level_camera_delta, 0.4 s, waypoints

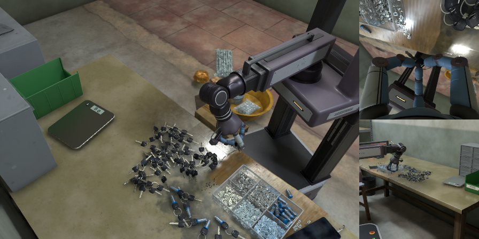R 245 842 676, 47 88 -7, -28 23 93, 17, tips 0 -18 132, 17 10 132, -11 5 132. Camera 905, 3 73 68, 100 -4 0

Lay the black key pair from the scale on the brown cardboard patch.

R533521463505494515485t500502499i495497497m504499499
